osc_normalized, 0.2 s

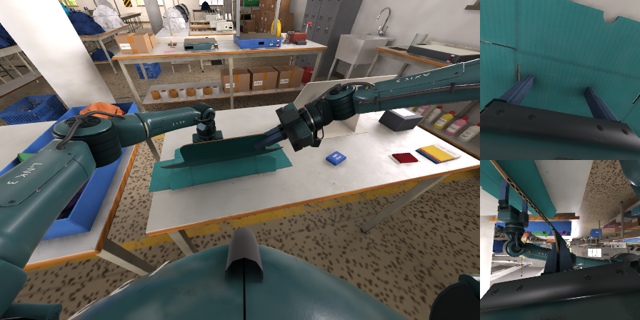R 440 -42 1020, -9 86 -50, -95 -23 -21, 3. L 593 131 815, 1 0 -100, 24 -97 0, 100. Base. Head 1 45. Camera 108 2 1289, 71 1 -71, 2 -100 0

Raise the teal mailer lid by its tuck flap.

[-0.119, -0.026, -0.033, -0.136, 0.575, -0.008, 1.00, 0.000, 0.000, 0.000, 0.000, 0.000, 0.000, -0.82, 0.000, 0.000, 0.000, 0.000, 0.000]
